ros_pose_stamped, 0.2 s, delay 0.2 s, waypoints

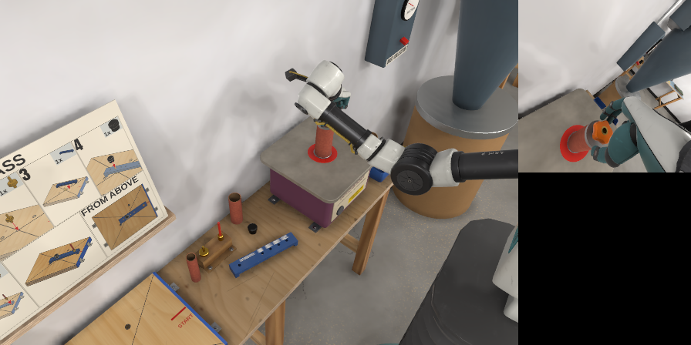R 602 -291 340, 0 1 -100, 18 -98 -1, 49, tips 15 15 125, 24 78 126, 6 79 125, -10 41 59, -22 40 54. Base. Camera 176 601 1099, 43 -55 -72, -81 -59 -2
pose: {position: {x: 0.6016, y: -0.2907, z: 0.3396}, orientation: {x: -0.996, y: -0.088, z: 0.000, w: 0.003}}
gripper: {position: 0.0489}
thumb: {thumb_x: 0.0152, thumb_y: 0.0147, thumb_z: 0.1247}
index: {index_x: 0.0241, index_y: 0.0781, index_z: 0.1256}
middle: {middle_x: 0.0058, middle_y: 0.0790, middle_z: 0.1253}
ring: {ring_x: -0.0103, ring_y: 0.0407, ring_z: 0.0593}
little: {little_x: -0.0220, little_y: 0.0405, little_z: 0.0538}
base: {forward: 0.0000, left: 0.0000, turn_left: 0.000}

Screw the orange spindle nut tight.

pose: {position: {x: 0.6011, y: -0.2919, z: 0.3394}, orientation: {x: -0.855, y: -0.519, z: -0.001, w: -0.001}}
gripper: {position: 0.0476}
thumb: {thumb_x: 0.0151, thumb_y: 0.0155, thumb_z: 0.1247}
index: {index_x: 0.0242, index_y: 0.0780, index_z: 0.1256}
middle: {middle_x: 0.0058, middle_y: 0.0781, middle_z: 0.1252}
ring: {ring_x: -0.0104, ring_y: 0.0405, ring_z: 0.0622}
little: {little_x: -0.0219, little_y: 0.0400, little_z: 0.0579}
base: {forward: 0.0000, left: 0.0000, turn_left: -0.001}
